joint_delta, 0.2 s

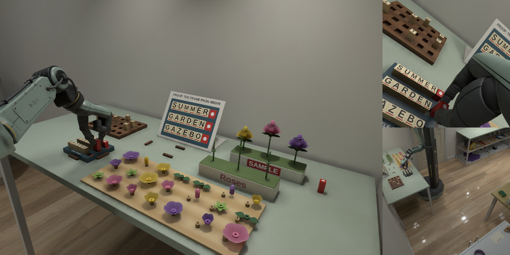R joints -74 -23 128 -21 -73 34, 225 309 65, 2 2 -100, 76 65 3, 2, tips 21 41 149, 21 70 150, 8 54 76, -13 52 67. Torso joints 693. Camera 351 -544 445, 22 90 -38, 97 -23 3

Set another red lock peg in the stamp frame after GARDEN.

R495497497496514492498t502514496i503485495m500500500r500500500
